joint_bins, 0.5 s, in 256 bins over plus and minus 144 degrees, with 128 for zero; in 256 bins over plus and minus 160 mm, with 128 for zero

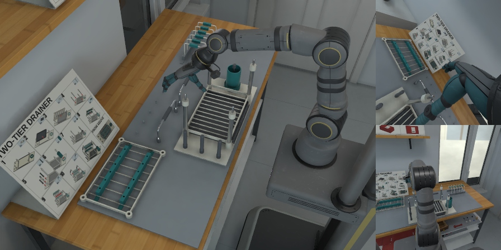R joints 10 5 10 102 17 40 -28, 515 50 270, -1 1 -100, 95 32 -1, 81, tips 13 -25 94, 18 104 95, 4 104 96. Torso joints 577. Base. Camera 161 926 1141, 24 -63 -74, -93 -36 0

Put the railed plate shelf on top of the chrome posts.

111 142 124 113 104 130 165 255 128 128 128 128 128 128 128 128 128 128 128 128 128
